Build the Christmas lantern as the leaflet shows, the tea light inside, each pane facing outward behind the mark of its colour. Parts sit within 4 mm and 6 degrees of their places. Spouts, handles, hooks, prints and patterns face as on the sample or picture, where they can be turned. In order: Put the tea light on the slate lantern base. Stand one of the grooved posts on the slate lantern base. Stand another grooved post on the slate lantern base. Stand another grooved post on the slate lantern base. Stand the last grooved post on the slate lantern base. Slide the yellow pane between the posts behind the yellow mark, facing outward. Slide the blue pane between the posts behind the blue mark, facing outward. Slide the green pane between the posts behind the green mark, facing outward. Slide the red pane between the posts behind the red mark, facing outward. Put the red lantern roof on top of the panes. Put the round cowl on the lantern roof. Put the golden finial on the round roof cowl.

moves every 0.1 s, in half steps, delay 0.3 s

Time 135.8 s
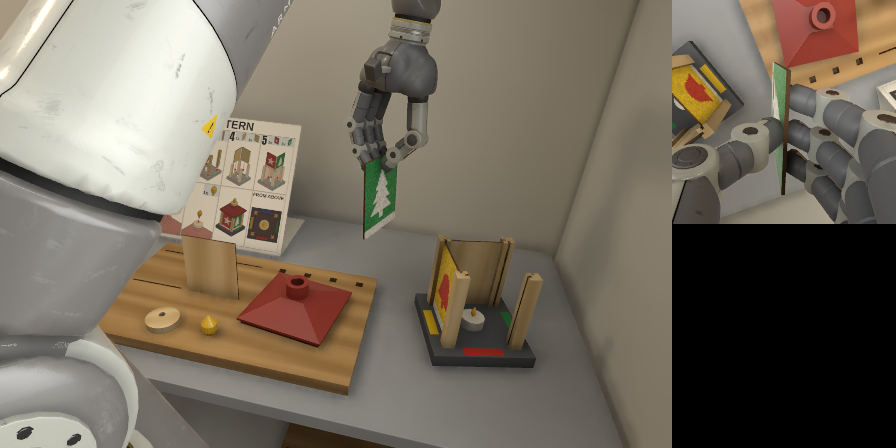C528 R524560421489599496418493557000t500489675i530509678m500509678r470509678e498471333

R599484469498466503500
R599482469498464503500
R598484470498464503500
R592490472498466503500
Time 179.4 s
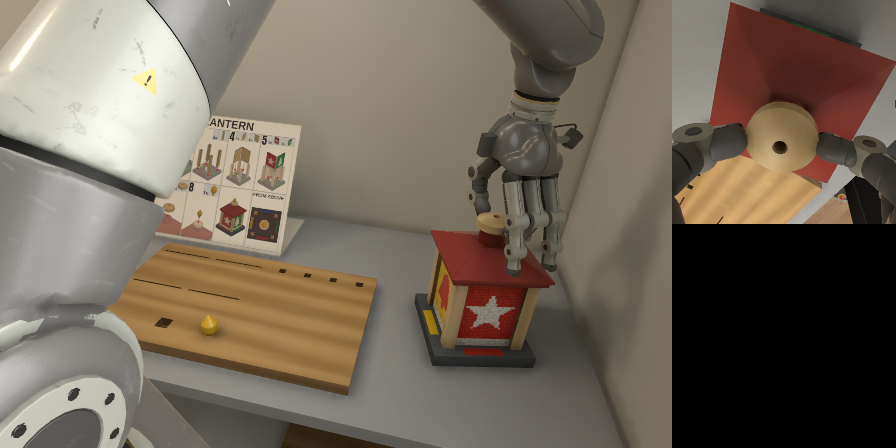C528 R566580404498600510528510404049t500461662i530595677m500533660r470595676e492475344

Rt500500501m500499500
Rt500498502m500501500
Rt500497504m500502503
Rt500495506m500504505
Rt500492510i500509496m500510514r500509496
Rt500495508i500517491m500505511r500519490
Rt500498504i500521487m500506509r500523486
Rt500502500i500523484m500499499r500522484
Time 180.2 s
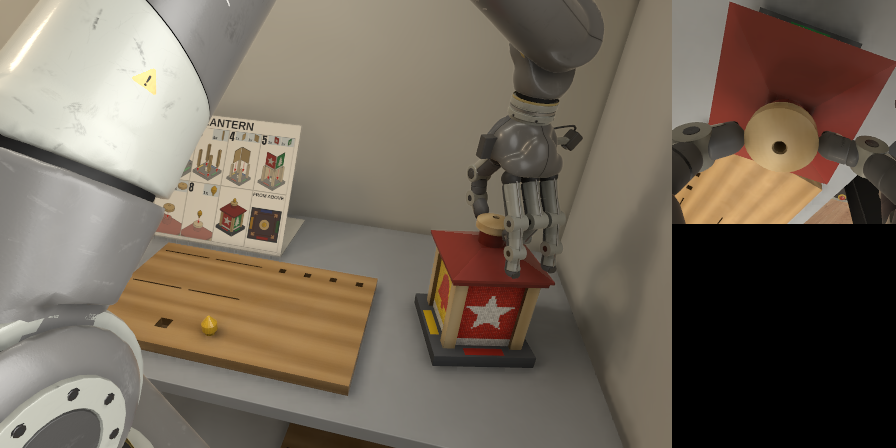C528 R566580404498600510528510404055t500457666i530595677m500536662r470595676e492475344

R492482497t500510493m500489487
R481460492t500516484
R450462482t500515485m500490490
R418488473497500501500t500505494i500501500m500503502r500500499
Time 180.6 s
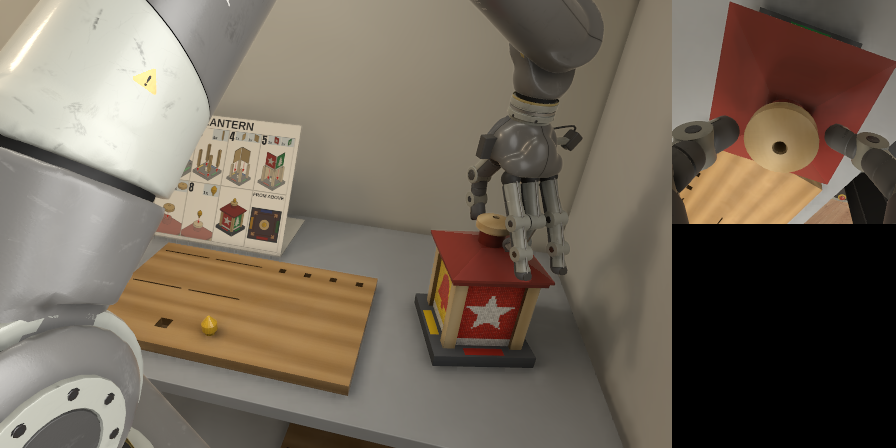C528 R566580404498600510528510404068t500452674i530615665m500543674r470617664e492475344

R402510468t500495500i500501499m500499499r500501499
R399524468496500500500t500496500m500497499
R401530469t500500498m500498497
R401532472496500500500t500502497m500497499
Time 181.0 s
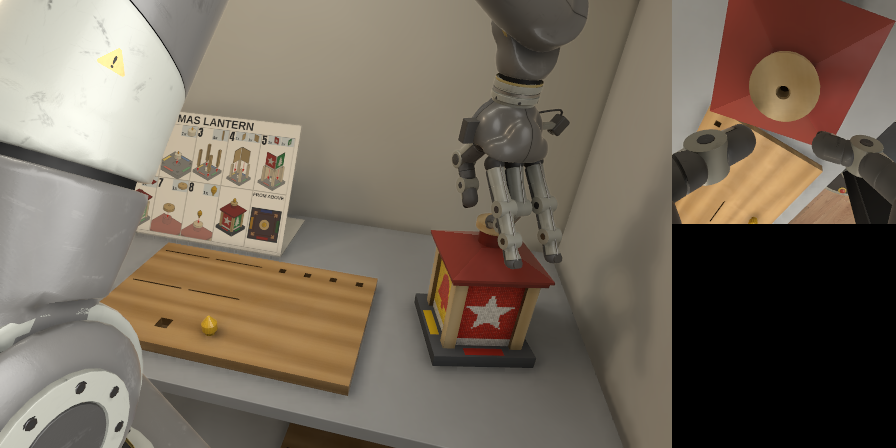C528 R555574400498600510528510404041t500468660i530625657m500532661r470624657e484467338

R399534475t500503498i500503497
R399534480497498501500
R399534483497498501500t500503500
R399534487496500500500i500505496
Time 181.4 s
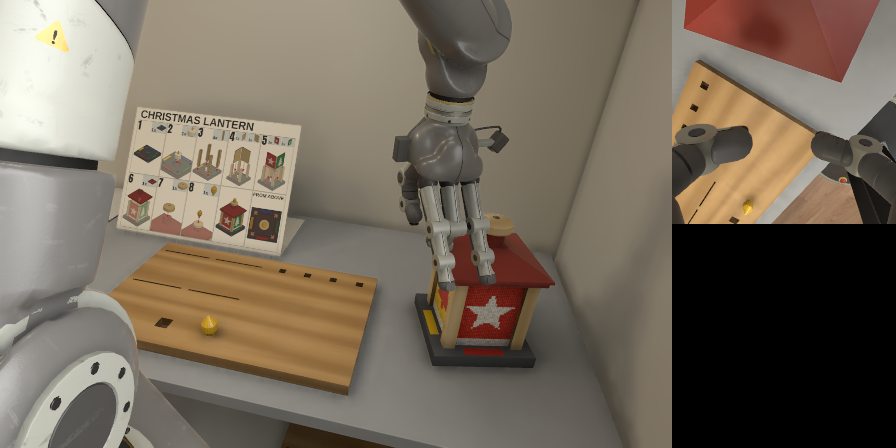C528 R533580394499600507528507404042t500465658i530621660m500530660r470625656e473460330

R397534490496500500500
R397534493
R397532498497500501500i500501499
R397532500
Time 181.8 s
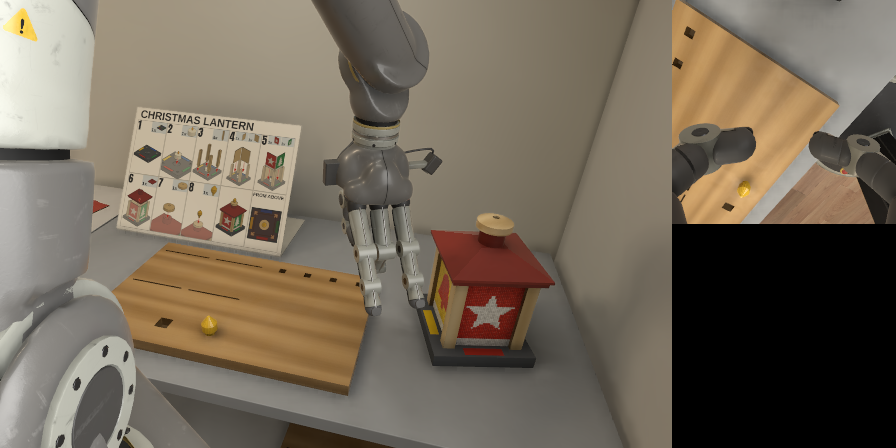C528 R510588390499600505528505404038t500468658i530622660m500529660r470625656e465457324

R397534505497500501500
R397534508497498501500
R401540510497498501500
R404546512497500501500
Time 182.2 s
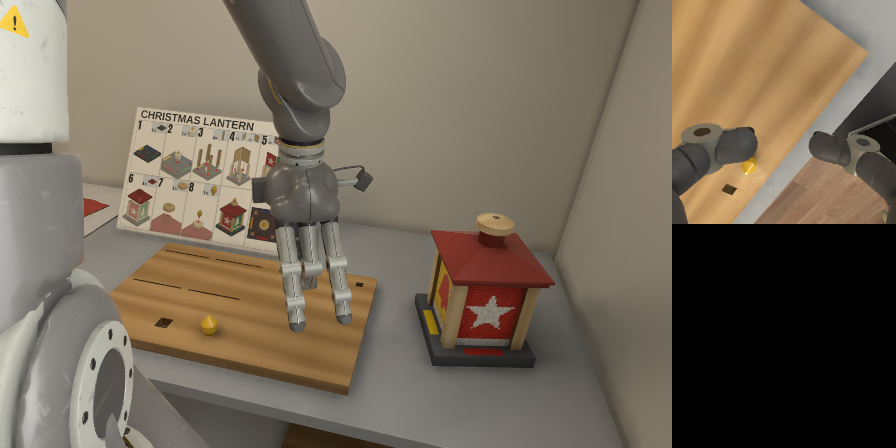C528 R487595389500600504528503404037t500468658i530625656m500529660r470625656e458456323

R414560511497500501500
R425574509
R451578506
R475576503500500500500
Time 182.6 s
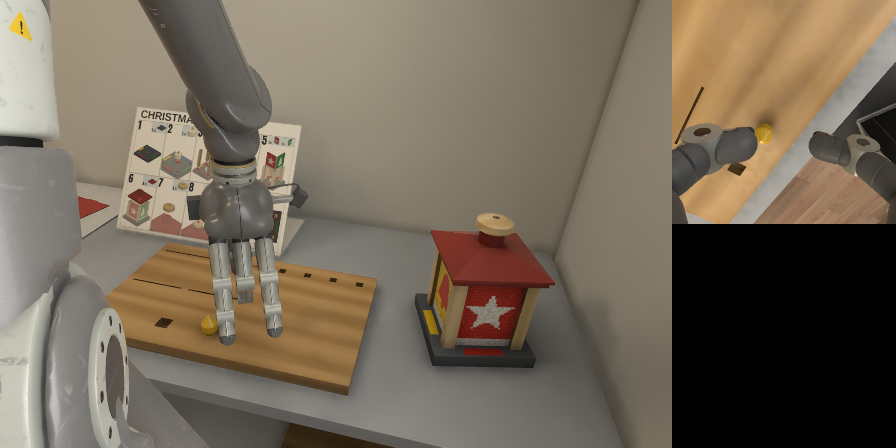C528 R465604391500600501528501404037t500468658i530625657m500529660r470625656e449459329

R493564500
R500550500
R500528500
hold
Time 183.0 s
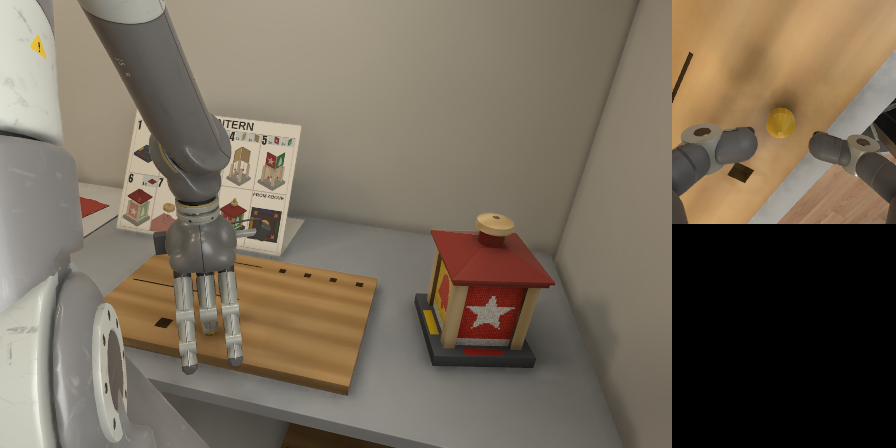C528 R454619392500600500529500404037t500468658i530625657m500529660r470625656e442468342

R500500500
hold
Rt500502500m500498500
Rt500510500m500490500
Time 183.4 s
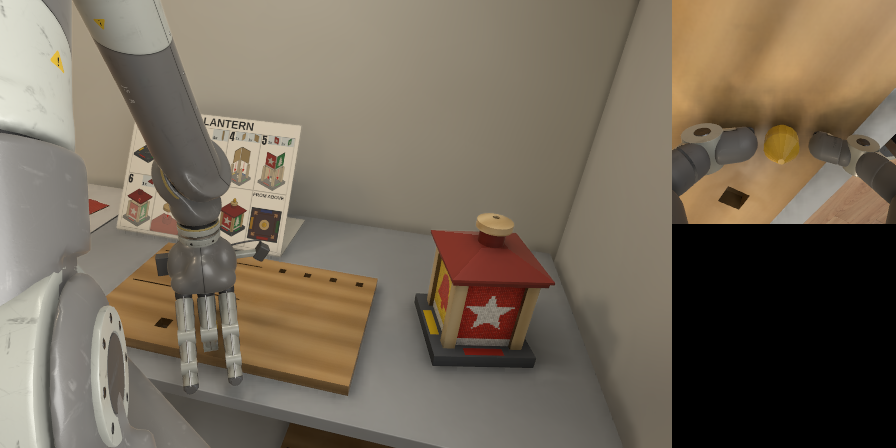C528 R453628392500600500529500404037t500468658i530625657m500529660r470625656e442472347

R500502500t500512500m500489500
Rt500502499i500499501m500497499r500499501
R500502500t500506497i500495504m500490495r500494505
R501502498t500510494i500493506m500482489r500493506
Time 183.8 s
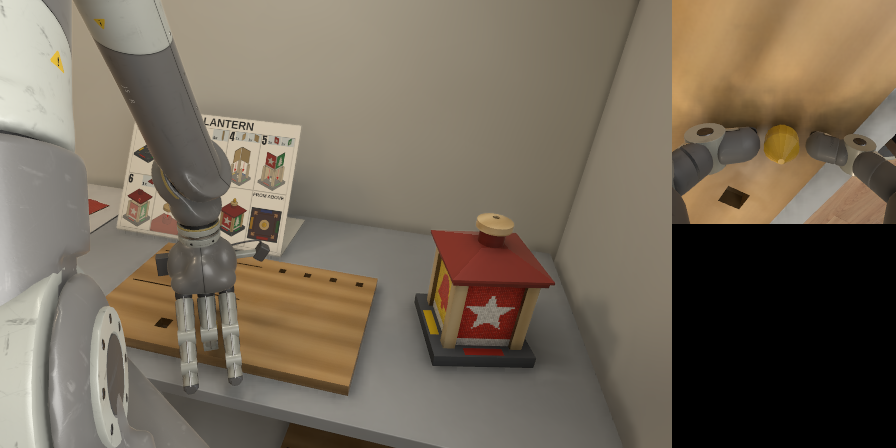C528 R453628392500600500529500404028t500472658i530625657m500524660r470625656e442472347

R501504498t500514493i500493506m500478488r500493506
Ri500492506m500480489r500492506
Rt500514494i500492506m500478489r500492506
R500490500i500492506r500492506
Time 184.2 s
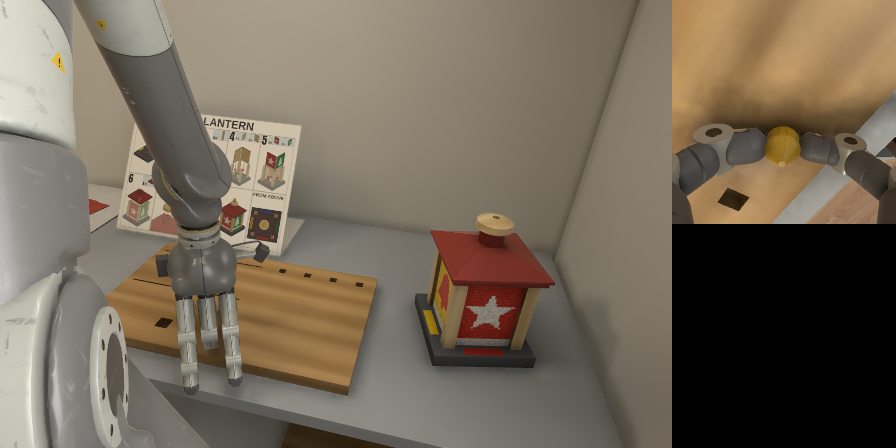C528 R453629392500600500529500404020t500476657i530620661m500519659r470620661e442472348

R500474500i500492505r500492505
R501458498i500492505m500478488r500492505
R503446499i500493504r500492505
R513430501i500492504r500492505
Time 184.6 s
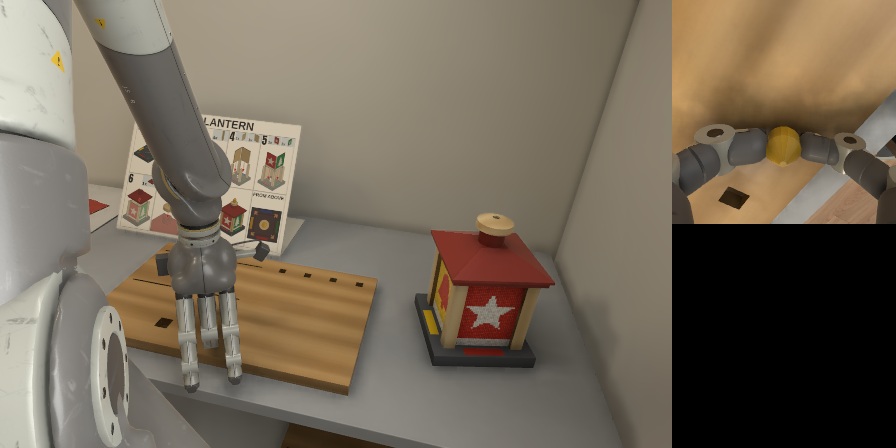C528 R453628393500600500529500404019t500477657i530612667m500519659r470612667e442472347

R527414503i500493504r500492504
R544410505
R561416506i500495502
R576428508i500497501r500497501
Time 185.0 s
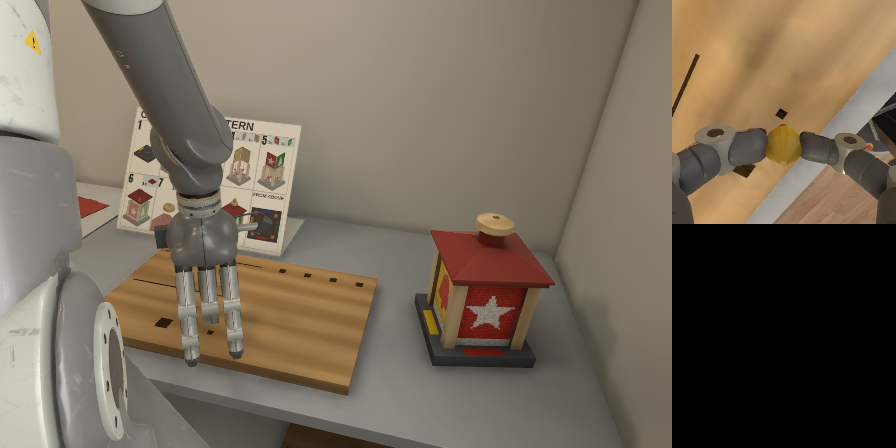C528 R454616393500600500529500404019t500477657i530603672m500519659r470603673e443465338

R584440509
R593452510i500498501
R598460511
R601466510
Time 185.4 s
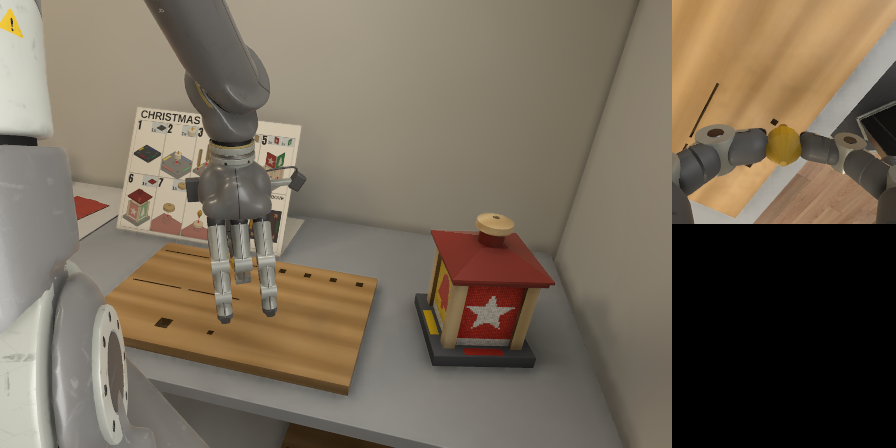C528 R469596394500600500529500404019t500477657i530596676m500519659r470596675e449458327

R601470510
R601470510
R601470510500502500500
R601470510
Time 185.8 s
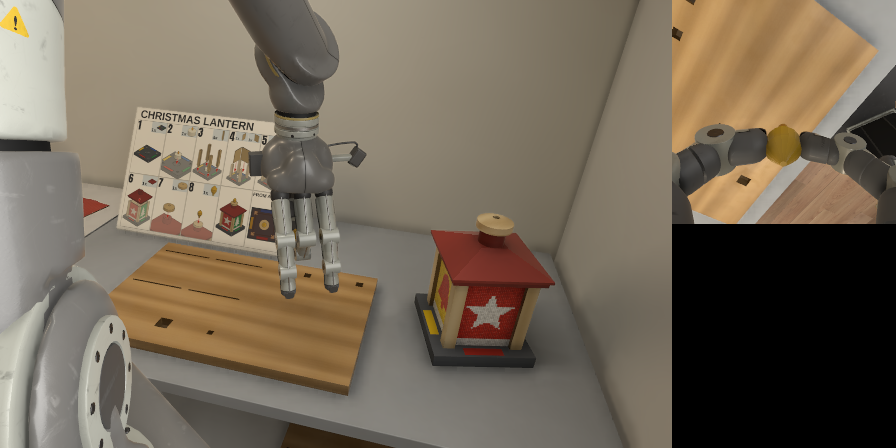C528 R491587396500600500529500404019t500477657i530595676m500519659r470595676e456457326

R599470512
R599470512
R601470510
R601470510
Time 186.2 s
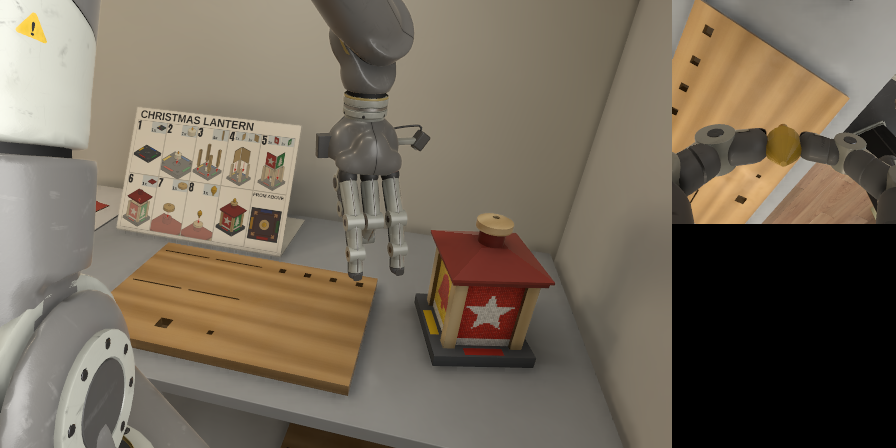C528 R513581399500600500528500404019t500477657i530595677m500519659r470595676e463459330

R601470510
R601472510
R601472510
R599476509
